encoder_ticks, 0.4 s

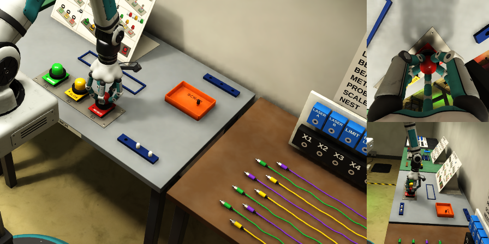R joints -9 51 112 0 21 -167, 489 69 64, -8 -1 -100, -99 7 8, 32, tips 0 -23 147, 23 -7 146, 14 20 147, -14 20 146, -22 -7 146. Torso joints 881. Base. Camera -356 -773 1214, 59 36 -72, 63 -77 13
1945,2627,3325,2046,2290,148,32,0,-23,147,23,-7,146,14,20,147,-14,20,146,-22,-7,146,881,0,0,2048

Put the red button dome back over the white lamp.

1946,2633,3317,2047,2292,147,17,0,-9,140,7,-2,137,3,4,137,-3,4,136,-4,-2,137,881,0,0,2048
